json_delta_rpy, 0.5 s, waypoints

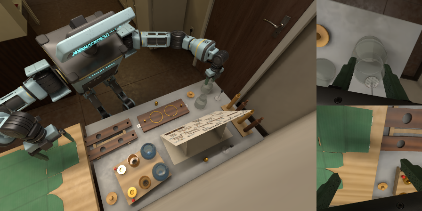R 401 -385 945, 17 0 -99, 0 100 0, 110. L 601 544 817, 1 -1 -100, 30 95 -1, 47. Base. Camera 834 -183 1604, -37 36 -86, 69 72 0

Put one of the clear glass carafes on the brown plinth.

{"right": {"position": {"x": 0.0, "y": 0.1, "z": -0.3}}, "left": {"position": {"x": -26.9, "y": -52.3, "z": 54.5}, "rotation": {"roll": 0.1, "pitch": 0.3, "yaw": -0.3}, "grip": 0.34}}
